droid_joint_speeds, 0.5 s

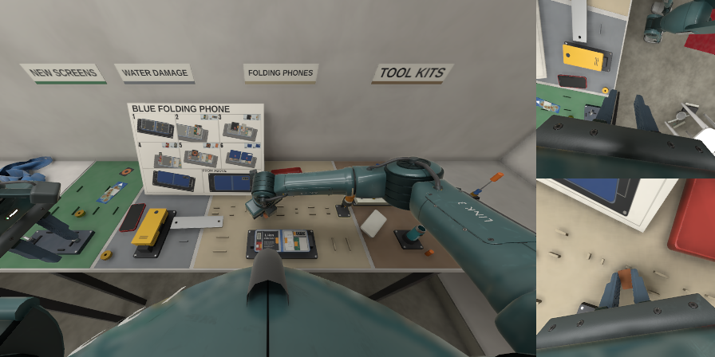R joints 72 12 -101 87 -125 71 48, 469 14 819, 28 3 -96, 58 -80 15, 20. L joints 119 106 -106 137 94 -103 -57, 251 388 1031, 0 -1 -100, -100 1 0, 32. Torso joints 428. Base. Head 0 46. Camera 110 0 1357, 69 0 -72, 0 -100 0

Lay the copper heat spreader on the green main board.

[0.09, 0.06, 0.04, 0.20, 0.06, 0.12, 0.08, 0.87, 0.00, 0.00, 0.00, 0.00, 0.00, 0.00, 0.00, 0.71, 0.001, 0.000, 0.000, 0.000, 0.00, 0.00]
